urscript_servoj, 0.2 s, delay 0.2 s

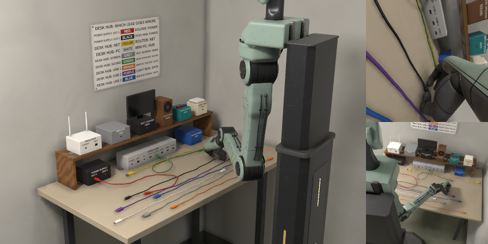R joints 43 2 98 3 -47 -50, 491 -397 782, 1 -58 -81, 99 -9 7, 6, tips 21 39 128, 24 75 130, 8 53 90, -14 48 79. Torso joints 645. Base. Camera -765 1601 1760, 56 -76 -32, -80 -59 0
servoj([0.7534, 0.0299, 1.7036, 0.0483, -0.8182, -0.8720])
rq_move(242)
set_thumb([0.021, 0.039, 0.128])
set_index([0.024, 0.075, 0.130])
set_middle([0.008, 0.053, 0.090])
set_ring([-0.014, 0.048, 0.079])
set_torso([0.645])
set_base([0.000, 0.000, 0.0000])

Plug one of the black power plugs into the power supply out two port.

servoj([0.7542, 0.0293, 1.6928, 0.0515, -0.8119, -0.8754])
rq_move(251)
set_thumb([0.022, 0.043, 0.129])
set_index([0.024, 0.071, 0.131])
set_base([0.000, 0.000, -0.0001])
